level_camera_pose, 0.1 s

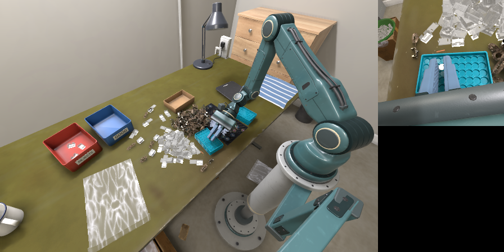R 105 570 432, -60 56 -58, -70 0 72, 10. Camera 1364, 0 75 66, 100 0 0
R526642358440556442430500572010

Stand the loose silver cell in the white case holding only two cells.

R522635359453564438420499560008
